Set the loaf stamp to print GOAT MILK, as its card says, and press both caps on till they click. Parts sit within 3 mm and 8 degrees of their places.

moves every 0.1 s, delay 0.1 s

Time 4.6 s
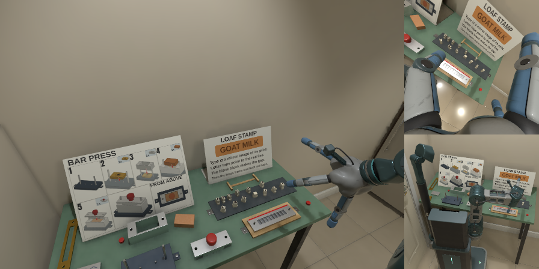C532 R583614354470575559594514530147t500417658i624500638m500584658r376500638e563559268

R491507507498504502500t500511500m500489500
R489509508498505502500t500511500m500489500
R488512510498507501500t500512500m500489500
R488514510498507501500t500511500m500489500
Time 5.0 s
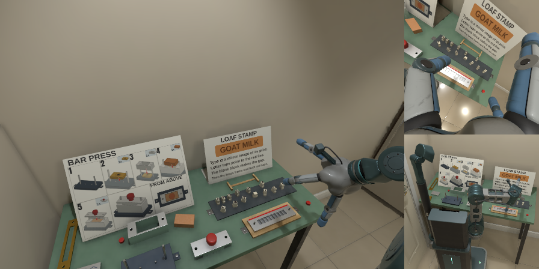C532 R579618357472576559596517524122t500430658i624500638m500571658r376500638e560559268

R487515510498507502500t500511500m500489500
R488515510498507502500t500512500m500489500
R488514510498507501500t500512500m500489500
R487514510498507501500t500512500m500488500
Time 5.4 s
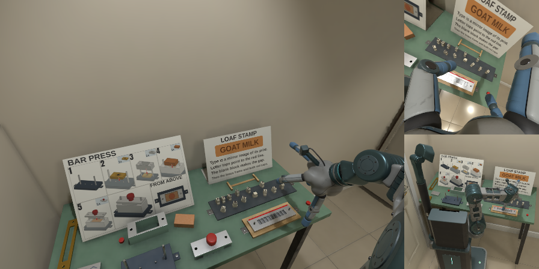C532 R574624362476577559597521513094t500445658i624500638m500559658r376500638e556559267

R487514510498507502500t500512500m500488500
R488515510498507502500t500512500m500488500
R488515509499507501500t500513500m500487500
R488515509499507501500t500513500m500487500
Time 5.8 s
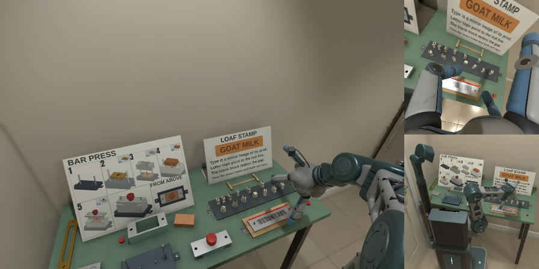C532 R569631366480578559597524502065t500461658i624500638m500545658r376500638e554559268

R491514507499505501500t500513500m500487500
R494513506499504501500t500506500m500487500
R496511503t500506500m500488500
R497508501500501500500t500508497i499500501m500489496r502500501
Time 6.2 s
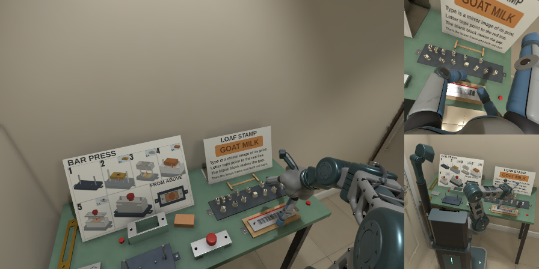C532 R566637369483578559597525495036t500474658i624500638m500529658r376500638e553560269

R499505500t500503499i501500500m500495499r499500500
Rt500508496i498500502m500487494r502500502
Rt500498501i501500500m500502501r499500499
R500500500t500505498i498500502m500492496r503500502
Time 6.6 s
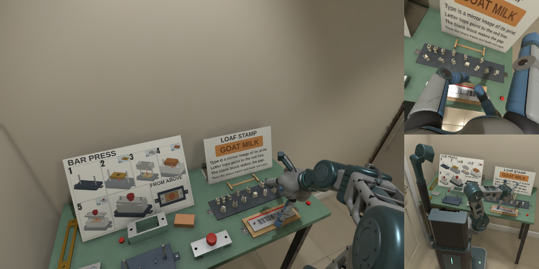C532 R565638369483578560597525495017t500481655i623500639m500517654r377500639e553559270

Rt500496502i501500499m500506503r499500499
hold
hold
R499500501499501500500t500501500m500499500
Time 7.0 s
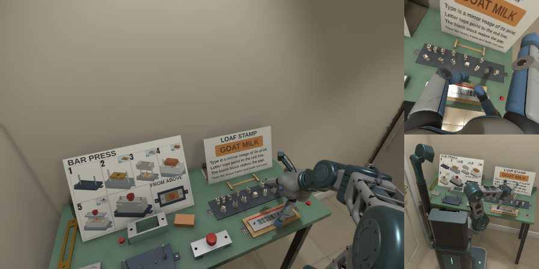C532 R565638370483579560597525495025t500478657i624500639m500522657r376500638e553559270

R496500503497503501500t500510495i498500502m500484492r504500503
R491499507493507503500t500503499i500500499m500494498r500500501
R485500512489512505500t500511495i498500502m500482491r504500504
R478503518484518507500t500497502i501500499m500503502r498500499
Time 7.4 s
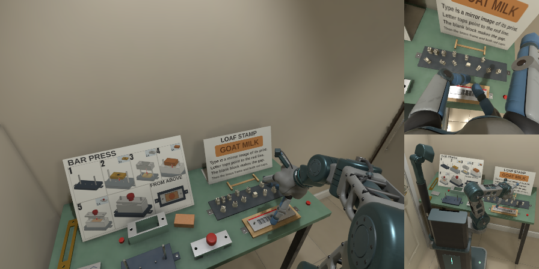C532 R563638372485582555595527486010t500484654i623500639m500513653r378500640e553560272

R472507523480523508500t500508496i498500502m500488493r503500502e501497540
R469516526478527507500t500496502i501500499m500505503r498500498
R467526527477530505500t500507497i498500502m500490495r502500502
R467534527478531502500t500496502i501500499m500506504r498500498
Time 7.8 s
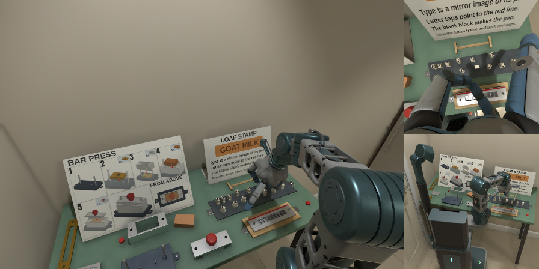C532 R549646382491595529576525440001t500487653i622500640m500507651r378500640e551559296

R468538526479530500500t500505498i498500502m500494497r504500503
R473535522483526499500t500493504i502500498m500513507r497500497
R478530518487521498500
R485520511492514498500t500493504
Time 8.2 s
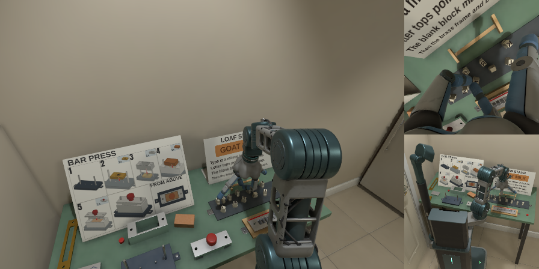C532 R538660391498600504546504411010t500484656i623500639m500513655r378500639e542562324

R492511506496507498500
R497504502498503499500
hold
hold
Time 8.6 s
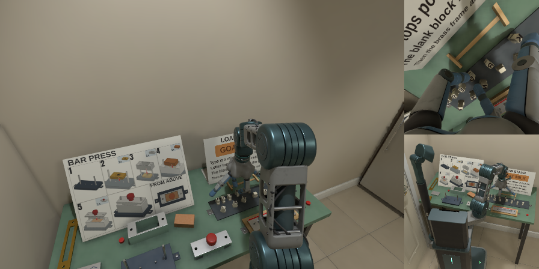C532 R535663392500600499540499408018t500481657i624500638m500518657r376500638e540564329

hold
hold
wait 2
R500505500
R500509500
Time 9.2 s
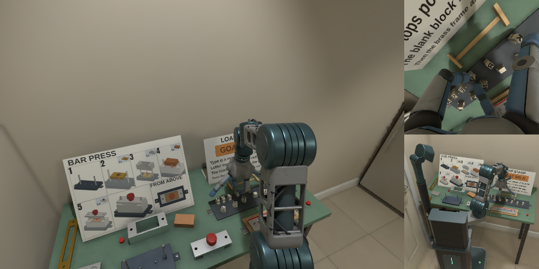C532 R536664392500600500540500408018t500481657i624500638m500518657r376500638e540564330

R500511500
R500510500
hold
hold
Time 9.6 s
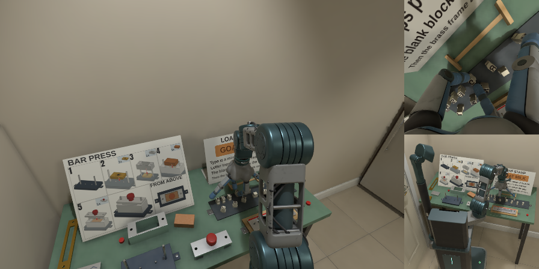C532 R536668392500600500540500408018t500481657i624500638m500518657r376500638e540564331

R500500500
hold
Rt500505500m500496500
hold
R500501500t500505500m500495500
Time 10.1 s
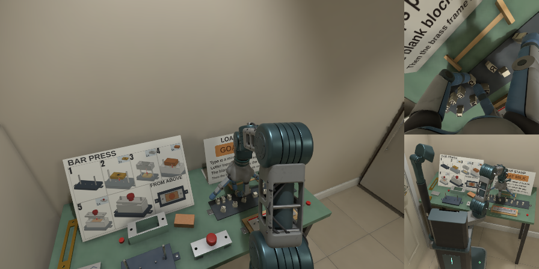C532 R536668392500600500540500408014t500484658i624500638m500517657r376500638e540565331

Rt500501499m500499499
Rt500503498i498500501m500495497r504500503
R500500500i496500503r505500505
R500498500t500504499i494500505m500494498r506500505
R500489500i495500505r505500505
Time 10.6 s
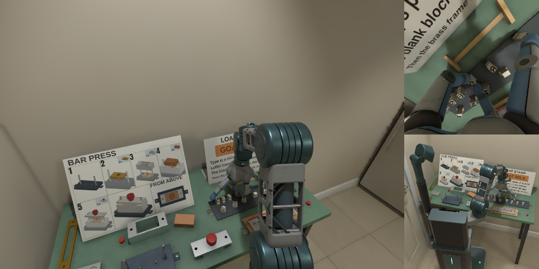C532 R536668392500600500540500408011t500485657i622500640m500516657r379500640e540565332

R500481500i495500504r506500505
R501477500i494500505r505500504
R502478499500498500500i497500502r501500501
R505486498500491501500i497500502e507499491
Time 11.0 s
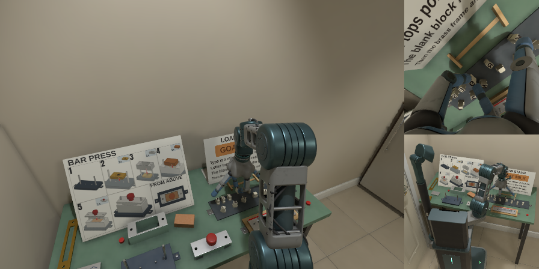C532 R536662392500600500540500408011t500486658i616500645m500516658r385500646e540563328

R509494495500482501500i499500500e511500493
R515499492501470502500i498500501r499500499
R519500490501459502500
R524500487502452502500
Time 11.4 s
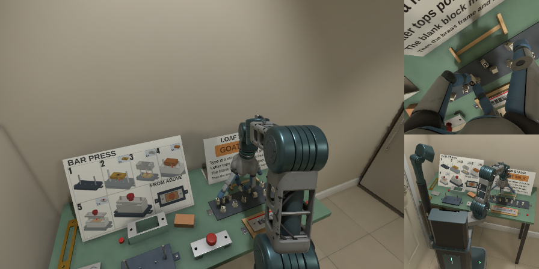C532 R541658390498600501569502427011t500486658i612500647m500516658r384500645e545562323

R526500486502449503500
R527500485503447503500
R527500486504446502500
R527500486504446502500e520502485
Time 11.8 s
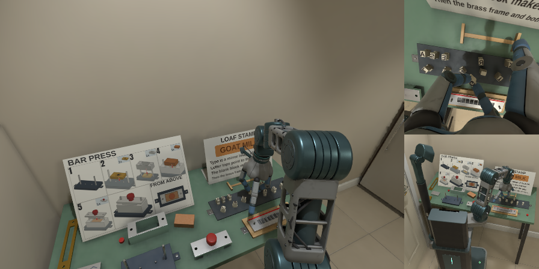C532 R550658385494600502599506485011t500486658i612500647m500516658r384500645e551562318

R527500485505447502500e520502485
R527500485505447502500e518502486
R526500486506447501500e517501487
R526500486507446501500
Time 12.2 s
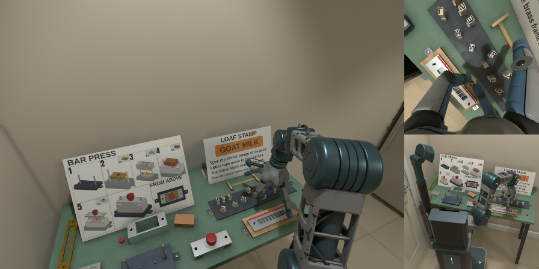C532 R563658378489599503573506568011t500486658i612500647m500516658r384500645e561563311

R527500486507447501500
R526500486507449501500
R524500487507452501500
R520500489507460500500
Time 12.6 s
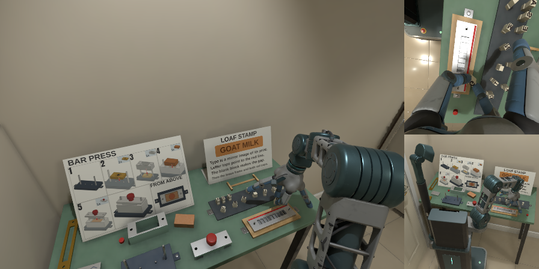C532 R573658372486599504513498599011t500486658i612500647m500516658r384500645e566563307

R515501492505469500500
R509504495503481500500
R505508498502491500500
R501512499
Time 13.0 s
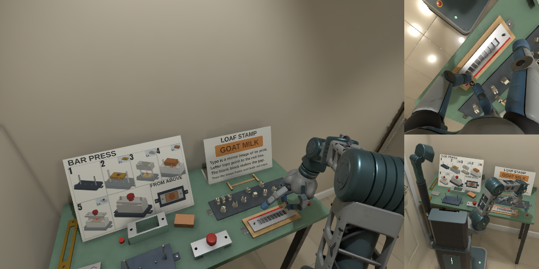C532 R579659369483598504467490594011t500486658i612500647m500516658r384500645e570564305

R500514500
R500510500
R500504500
hold
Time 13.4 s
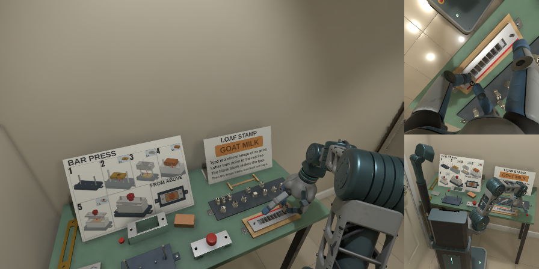C532 R580664369483598504464490593011t500486658i612500647m500516658r384500645e571565306

R499500500500499500500
hold
hold
hold
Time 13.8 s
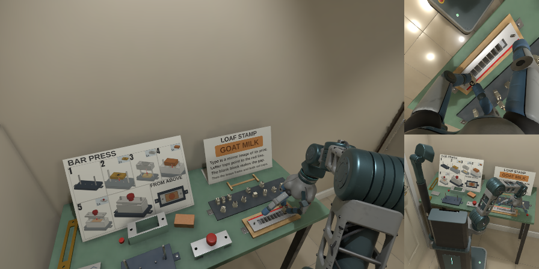C532 R580664369483598504464490593011t500486658i612500647m500516658r384500645e571565306

R500502500499499499500
R500504500499498499500
R500504500
R501502500
R503501499
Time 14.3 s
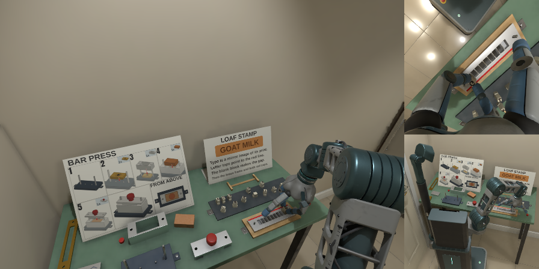C532 R580665368484599503462491592011t500486658i612500647m500516658r384500645e571566307

R504501499
R502501499499500498500
R500501500499500496500
R496502501498500493500
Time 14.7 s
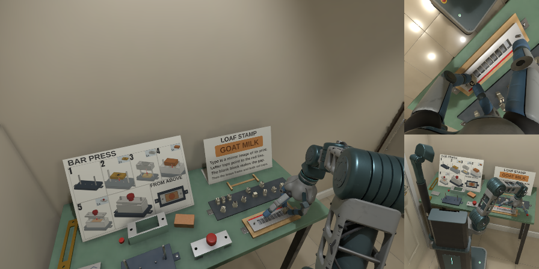C532 R581666368485599503462491592011t500486658i612500647m500516658r384500645e570566308

R495503500497500491500
R495504501497500490500
R496503501498500491500
R498502500
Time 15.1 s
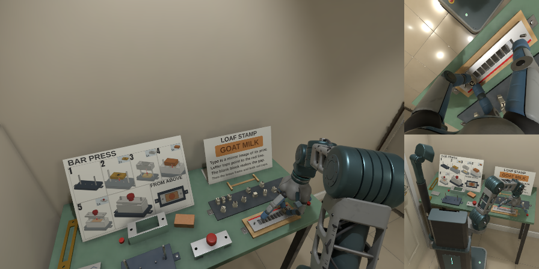C532 R580667368496600499461499592011t500486658i612500647m500516658r384500645e566565309

hold
hold
hold
Rt500502499m500495498
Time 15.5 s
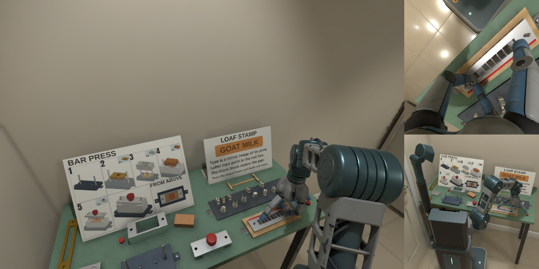C532 R579667369500600499461501592011t500486658i612500647m500516658r384500645e564565309

R500501500t500501499m500498499
R500499500t500499500m500501500
R500495500t500497500m500503500e501502496
R500488500t500495500m500505500
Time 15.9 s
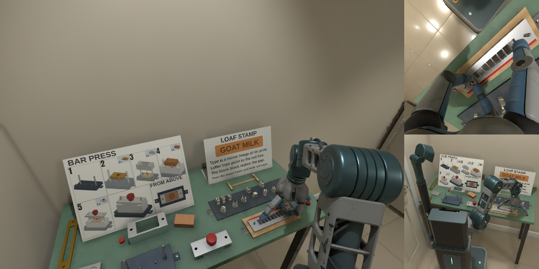C532 R579668368500600499461501592013t500485658i612500647m500516658r384500645e564565309

R499483502t500492500i506500496m500507500r496500497
R499487508t500494500i509500494m500505500r494500495
R499495516500499500500t500497500i509500493r494500495
R499499529i506500495r496500496
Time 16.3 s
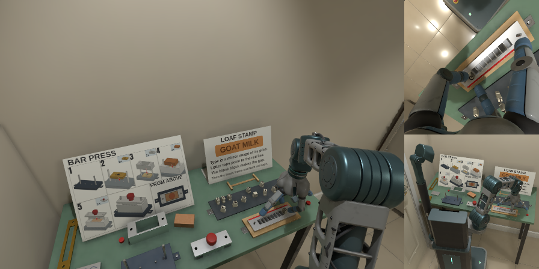C532 R579662370500600499461501592026t500477658i617500644m500523658r381500643e564564308

R497500540500499500500i504500496r497500497
R497500547501499500500
R497501546
R498503537
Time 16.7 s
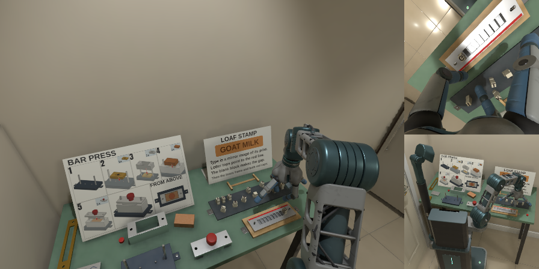C532 R578661388500600499460501591028t500477658i623500639m500523658r377500639e563570325

R499505526501499500500
R500504513
R500502504
R500501501
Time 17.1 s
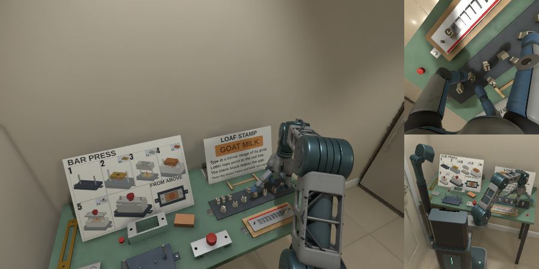C532 R578663397500600499459501591028t500477658i624500638m500523658r376500638e563573331

hold
R500500500
hold
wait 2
R500505500500499500500
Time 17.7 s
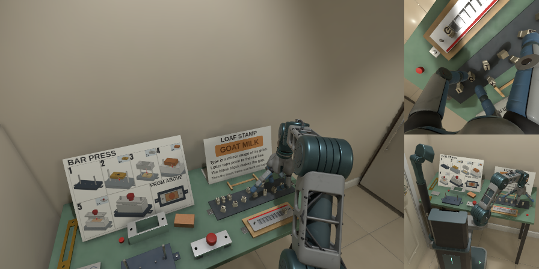C532 R578663397500600500459500591028t500477658i624500638m500523658r376500638e563573331

R501509499500498500500
R501511499
R500509500500499500500
R500506500
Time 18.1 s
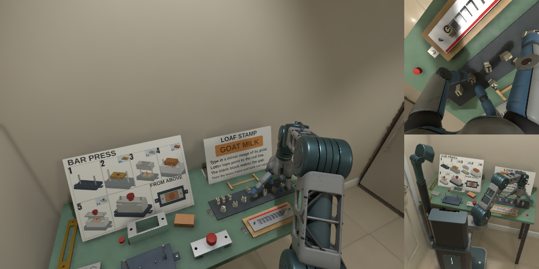C532 R578666397500600500457500590028t500477658i624500638m500523658r376500638e564574332

hold
hold
hold
Rt500506500m500494500
R500501500
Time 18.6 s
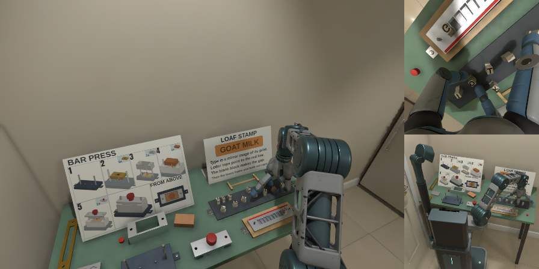C532 R578668397500600500457500590028t500477658i624500638m500523658r376500638e564575332

Rt500506499m500494499
Rt500506499m500494499
Rt500506500m500494500
Rm500495500
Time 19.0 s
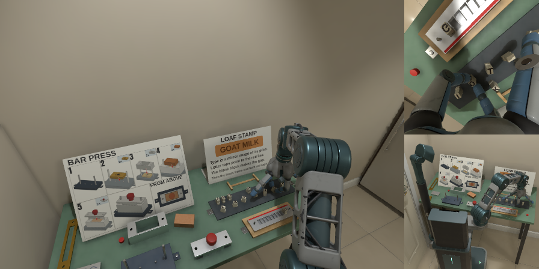C532 R578668397500600500457500590013t500485657i624500638m500517658r376500638e564575332

Rt500501498i499500501m500496497r501500500
R499498500t500502497i496500503m500495496r503500503
R499490500i495500504r505500505
R500481500i495500504m500496498r507500505
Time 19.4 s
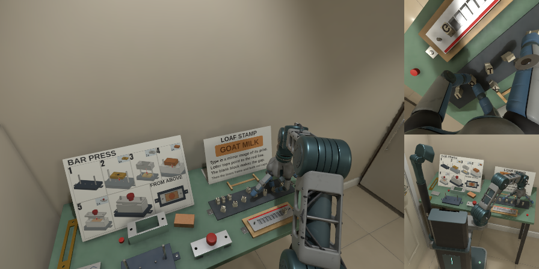C532 R578668397500600500457500590012t500485657i623500639m500516657r377500639e564575332

R500477499t500502499i497500503r505500504
R500478496i497500503r504500503e501495489
R500486487501501502500i496500503r505500504
R500494476501501504500i494500505
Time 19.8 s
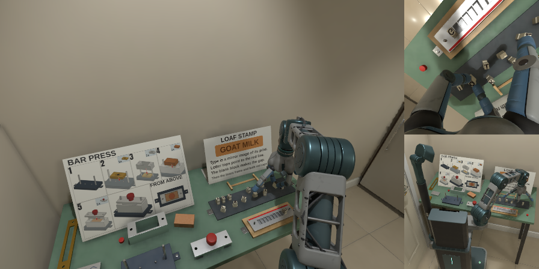C533 R578659396500600500457500590012t500485657i618500643m500516657r384500645e563572329

R499499463501502506500
R498499454502503508500
R499499451502503509500i499500500
R499500455501502508500i502500498
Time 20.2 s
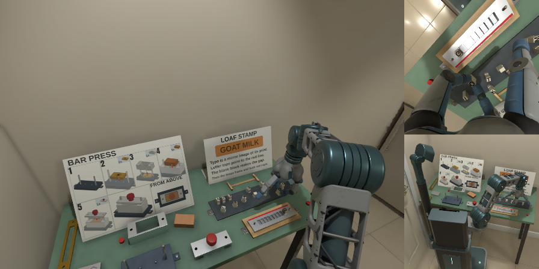C532 R577658380491600503460493592012t500485657i612500648m500516657r388500648e567566311

R499501468500502506500i501500499
R500501480500501504500i499500501
R500504491
R500506497
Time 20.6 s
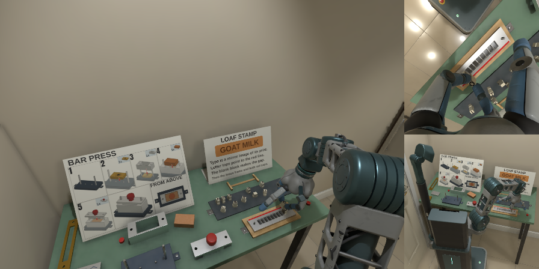C532 R577658368484599505463490592012t500485657i613500647m500516657r388500648e568564303

hold
R500502500i501500499
hold
hold
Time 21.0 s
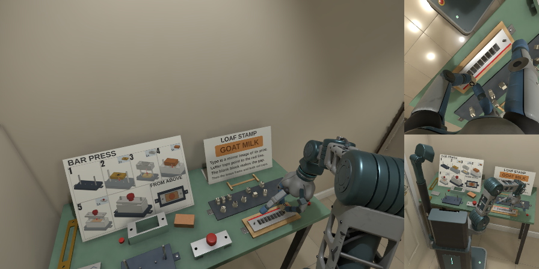C532 R577660367484599504463490592012t500485657i612500648m500516657r388500648e568564303

Ri499500500
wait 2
R501502500
R501505500501500501500
R500508500
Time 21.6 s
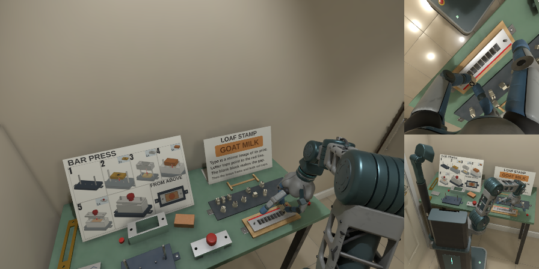C532 R577660367484599504463490592012t500485657i611500648m500516657r388500648e569564303

R500510499
R499509499
R499507499
R500505500
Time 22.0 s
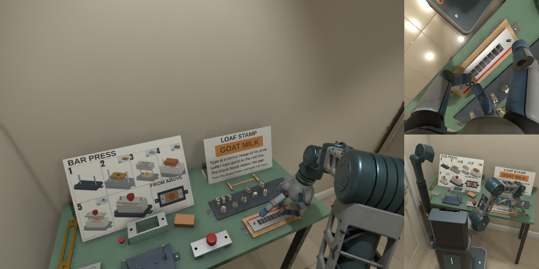C532 R577665367483598505463489592012t500485657i611500648m500516657r388500648e569565305

R500503500
R502501499
R503500499500500499500
R503501499499500498500
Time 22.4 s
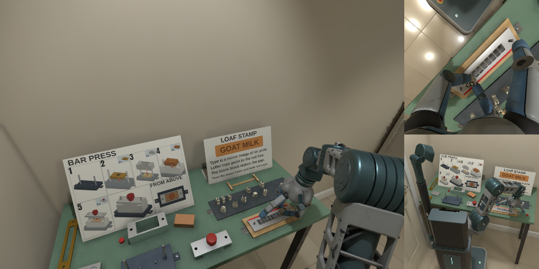C532 R577665367483598505463489592012t500485657i611500648m500516657r388500648e570565305

R500502500499499497500
R497502500498500493500
R495503501497500490500
R494504501497500490500
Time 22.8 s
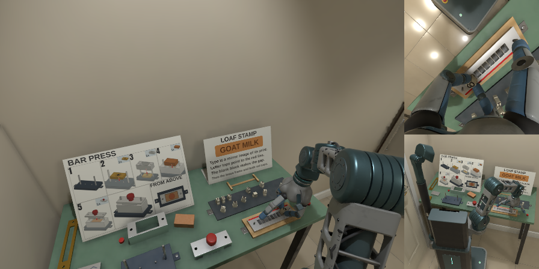C532 R577666367490599503462493592011t500485657i611500648m500516657r388500648e568564305

R496504501498500492500
R498502501499500495500
hold
hold
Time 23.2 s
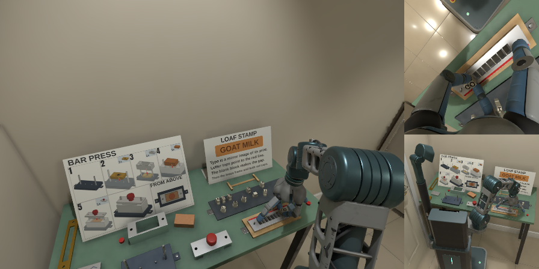C532 R576667367500600500462499592012t500485657i611500648m500516657r388500648e564564307

hold
Rt500501500m500497499
R500501500m500499500
R500499500t500499500m500501500
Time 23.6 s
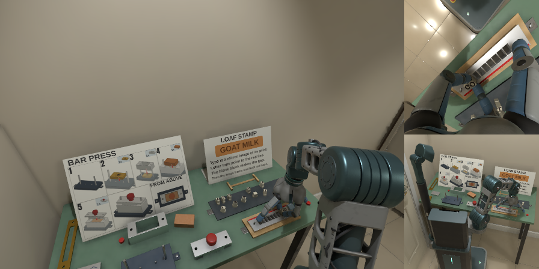C532 R576667367500600500462500592012t500485657i611500648m500516657r388500648e563564307

R500495500t500497500m500503500
R499488500t500495500m500505500
R498483500t500494500i506500496m500506500r494500496
R494487500500502500500i508500494r491500493
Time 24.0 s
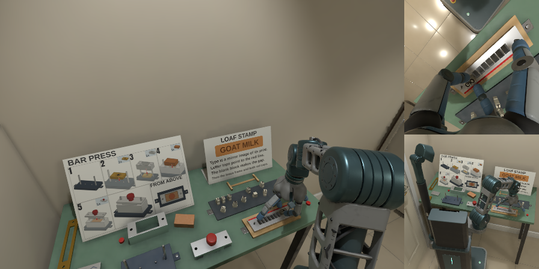C532 R576664367500600500462500592020t500481657i611500648m500519658r388500648e563563306

R487494501500505500500i508500494r491500492
R473499502499510499500i507500495r493500494
R459500503499514499500
R447500505500518499500i504500497e484499503
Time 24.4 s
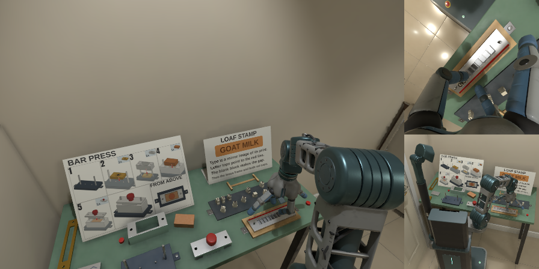C532 R567662368501600500472500596026t500478657i621500641m500523658r378500640e560562305

R440500505500521499500
R436500505500522499500r499500499
R435500506500522499500i501500499
R439500505500521500500
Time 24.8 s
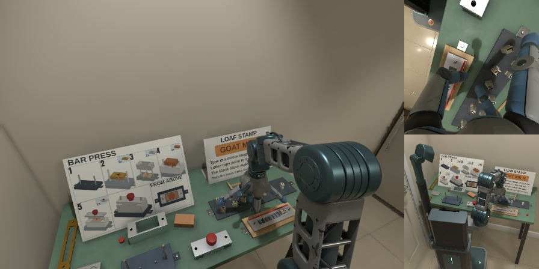C532 R538662370503600500506500600026t500477657i623500639m500523658r377500639e550561309

R446500504500519500500
R459501503500515500500
R472503502500510500500
R485504501500505501500
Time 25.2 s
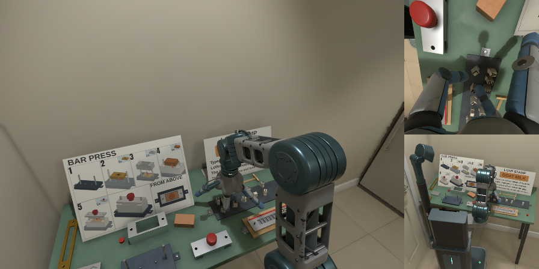C532 R521662371504600499528500596026t500477657i624500638m500523658r376500639e543561313

R494504501
hold
R500501500500500500500
hold
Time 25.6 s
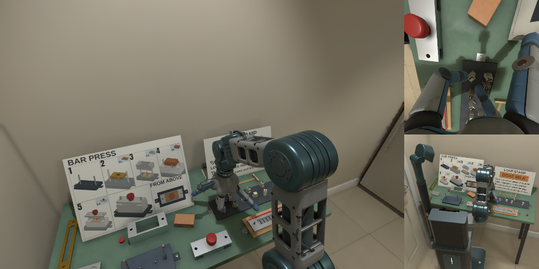C532 R518663372503600499531500595026t500477657i624500638m500523658r376500639e541562315

hold
hold
R500504499
R500509499
R500511499
